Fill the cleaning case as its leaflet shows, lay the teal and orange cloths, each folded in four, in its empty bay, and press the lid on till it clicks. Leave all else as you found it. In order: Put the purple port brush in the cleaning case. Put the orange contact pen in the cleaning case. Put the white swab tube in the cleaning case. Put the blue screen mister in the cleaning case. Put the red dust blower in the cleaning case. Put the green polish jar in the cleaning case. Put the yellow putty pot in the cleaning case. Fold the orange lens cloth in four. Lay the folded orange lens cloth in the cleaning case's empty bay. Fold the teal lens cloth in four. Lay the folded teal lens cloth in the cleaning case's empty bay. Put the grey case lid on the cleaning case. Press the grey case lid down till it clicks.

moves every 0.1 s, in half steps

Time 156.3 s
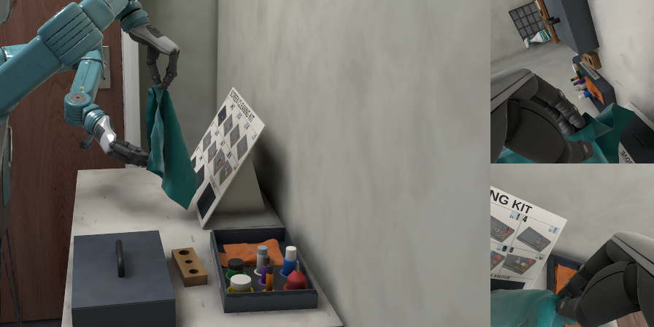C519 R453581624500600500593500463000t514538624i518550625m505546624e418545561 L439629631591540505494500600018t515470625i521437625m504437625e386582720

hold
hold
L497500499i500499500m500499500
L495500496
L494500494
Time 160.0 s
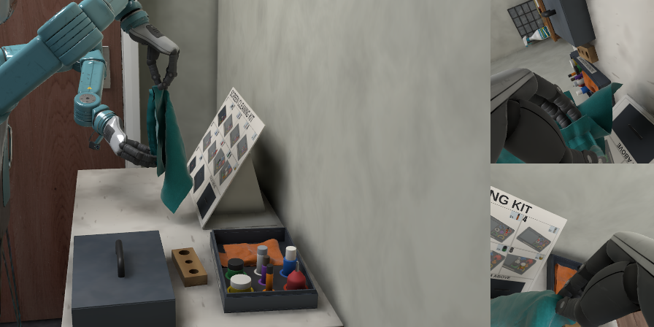C519 R453581624500600500593500463000t514538624i518550625m505546624e418545561 L444630633591540505494500600040t515481625i521426625m504426625e385582721

hold
hold
Lt500498500i500501500
L502500499t500494500i500505500m500505500
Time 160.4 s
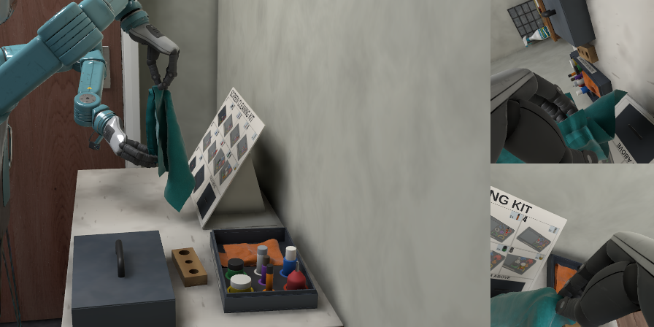C519 R453581624500600500593500463000t514538624i518550625m505546624e418545561 L444630633591540505494500600038t515480625i521426625m504426625e385582721

hold
L501498497t500494500i500505500m500505500
L500498496t500495500i500505500m500505500
Lt500495500i500505500m500505500
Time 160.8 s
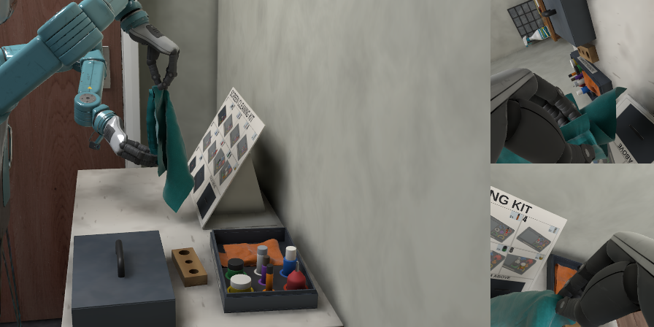C519 R453581624500600500593500463000t514538624i518550625m505546624e418545561 L445630633591540505494500600024t515473625i521433625m504433625e386582720

L501498497t500495500i500505500m500505500
L501498497t500495500i500505500m500505500
L501498497t500495500i500505500m500505500
L501500497t500495500i500505500m500505500
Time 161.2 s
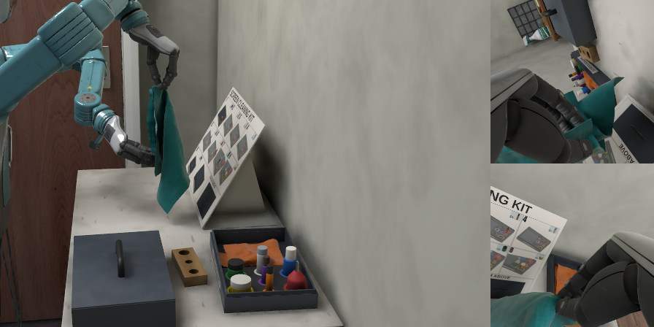C519 R453581623500600500593500463000t514538624i518550625m505546624e418545561 L445629632592540505494500600012t515467625i521439626m504439625e386582720

L501500497t500495500i500506500m500505500
L501500497t500495500i500506500m500505500
L501498497t500495500i500506500m500505500
L501498497t500495500i500506500m500505500
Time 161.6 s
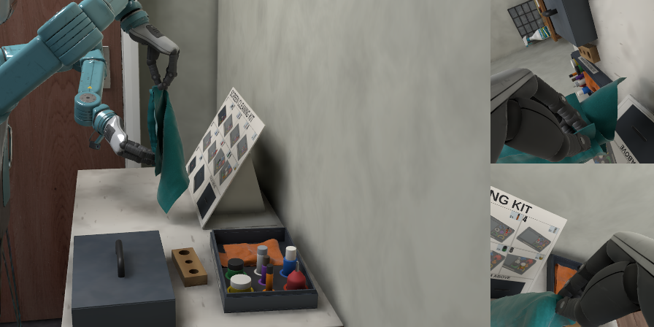C519 R453581624500600500593500463000t514538624i518550625m505546624e418545561 L445629632591540505494500600002t515462625i521445626m504444625e386581719

Lt500494500i500506499m500505500
Lt500493499i500507498m500505499
Lm500506500
Lt500496498i499503499m500501499
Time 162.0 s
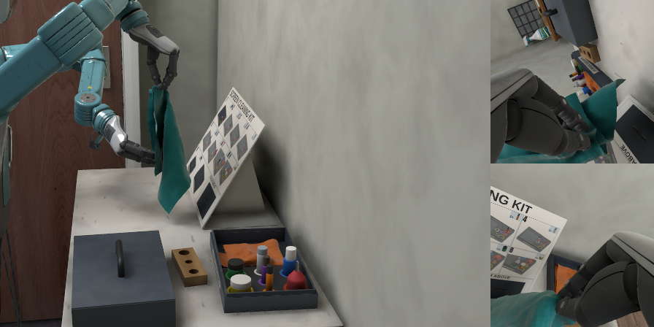C519 R453581624500600500593500463000t514538624i518550625m505546624e418545561 L445629631592540505494500600000t515461626i522448626m504449627e386581719

Lt501488496i498508497m500503498
Lt502481493i498512495m500505496
Lt503477491i498515494m501507496
hold
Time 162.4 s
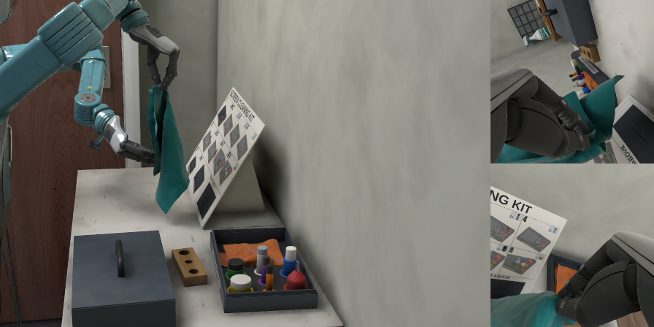C519 R453581624500600500593500463000t514538624i518550625m505546624e418545561 L445629631591540505494500600000t514460625i521449626m504449625e386581719

hold
hold
hold
hold
hold
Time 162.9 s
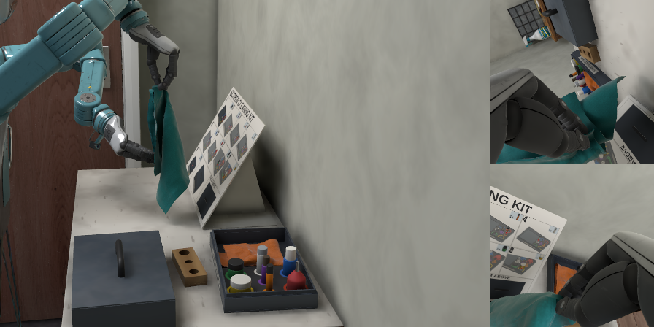C519 R453581624500600500593500463000t514538624i518550625m505546624e418545561 L445629632591540505494500600000t514460625i520449626m505449625e386581719

hold
hold
R501500502500496500500 L493498499500500504500
R502500504500488500500 L484494500498500508500
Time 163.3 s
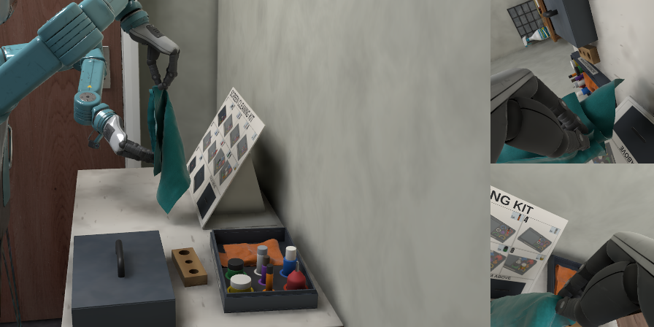C519 R453581624500600500594500466000t514538624i518550625m505546624e418546561 L444629631591542505494500600000t514460625i520449626m505449625e386581719

R501500506500478500500 L472488499498498513500
R500502509500472500500 L465486498497498520500e492454498
R501502511500468500500 L461482499496498522500e489446497
R499502512500464500500 L459478499497498524500e487450500
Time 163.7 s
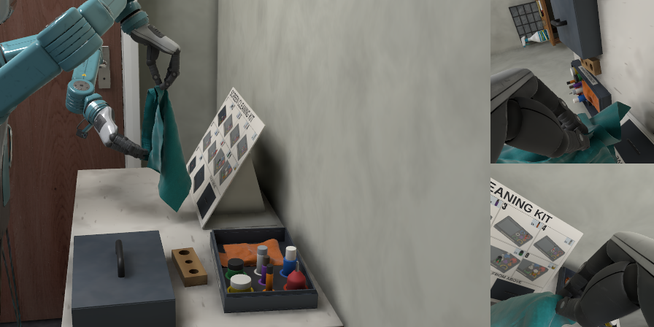C519 R453582626500600500599500486000t514538624i518550625m505547624e418547558 L436626631584554505493501600000t514460625i520449626m505449625e384573719

R499504512500462500500 L461476499498498526500e485452501
R501504511500462500500 L463474499497498524500e483446498
R501504511500462500500 L465474498497498524500
R502504512500462500500 L468476499496498527500
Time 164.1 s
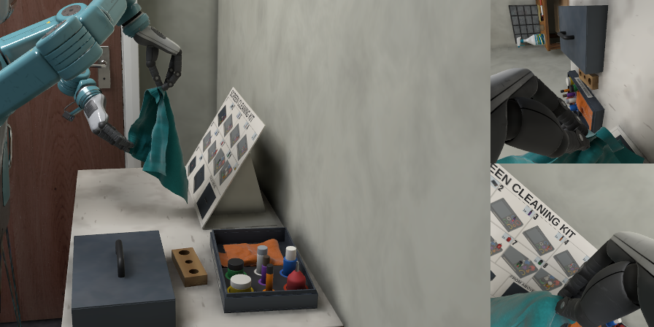C519 R453583628500600499599500515000t514538624i518550625m505547624e419551554 L428621631572569505491502600000t514460625i520449626m505449625e380562719

R500506513501464502500 L470474500495498525500
R499506512503464501500 L471474502497498524500
R499506512502462499500 L473474501498498526500
R501506511500462500500 L475474500498498526500
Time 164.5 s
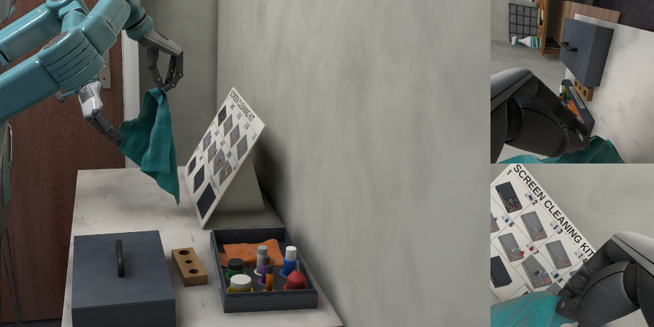C519 R453584631500600500593500538000t514538624i518550625m505547624e420555551 L422617631560580505489502599000t514460625i520449626m505449625e375551718

R502508512500462500500 L478474501497498524500
R502508512500464500500e502512492 L480474502495498525500
R500510513500464500500 L482474501495498525500
R500510513501462502500 L482474501495496525500
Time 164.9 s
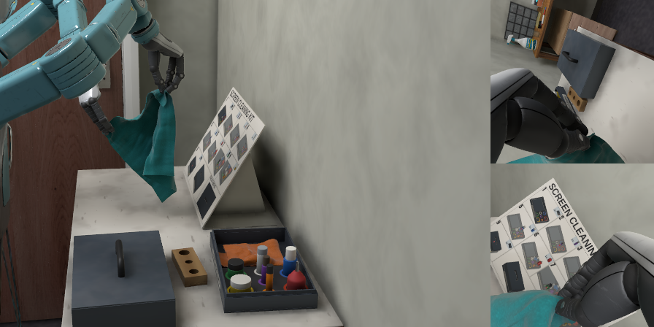C519 R453586634500600499576500564000t514538624i518550625m505547624e421558549 L417611631543590503487503599000t514460625i520449626m505449625e370545717

R501510511501462502500 L483476502498496526500e503512514
R501510511500462500500 L486476503498498526500e508518514
R499510512500462500500 L488476502495498525500e509520513
R500512513500464500500 L488476502495498525500
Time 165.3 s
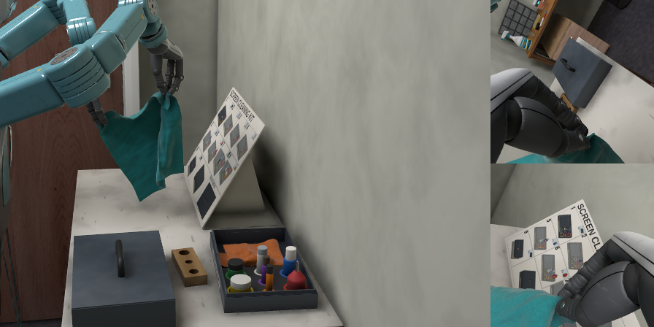C519 R453588636500600499556501583000t514538624i518550625m505548624e423562549 L413606632526597501485503599000t514460625i520449626m505449625e371548720

R500512513500464500500 L488478504498498526500
R501512511500462500500 L490480503498498526500
R501512511500462500500 L493480504497498524500
R500514513500462500500 L493482504497498524500
